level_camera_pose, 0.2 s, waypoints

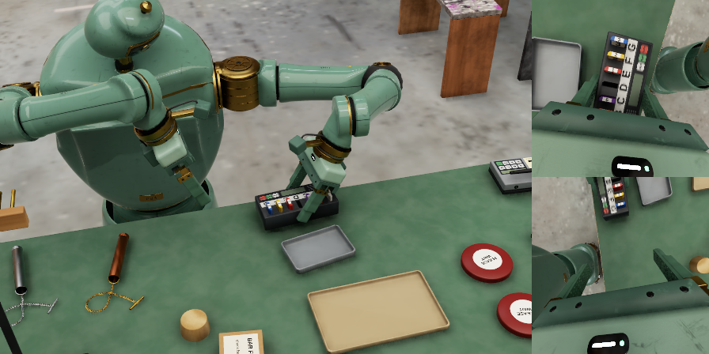R -162 795 977, 36 92 11, 30 0 -95, 110. L 22 910 1030, -48 87 -14, -28 0 96, 70. Camera 1801, -3 63 77, 100 4 0
R460699494536592511530500405110 L506728507452587486472500596070

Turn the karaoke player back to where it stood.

R459699494 L516727511452586485469500595059
